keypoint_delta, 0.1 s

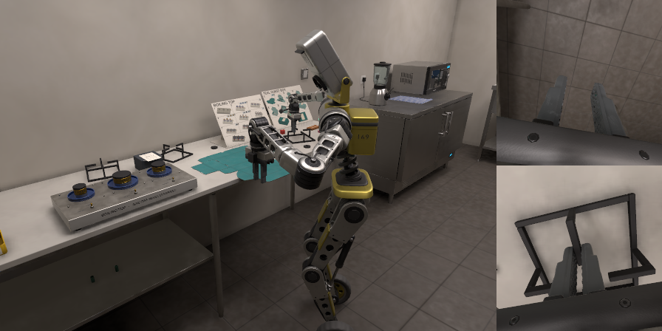R 282 637 2180, 0 100 1, -27 0 96, 8. L 30 540 1202, 0 100 0, 65 0 -76, 30. Base. Camera 702, -1 37 93, 100 3 0

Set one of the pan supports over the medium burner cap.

R493486495499500507502500492 B500500500
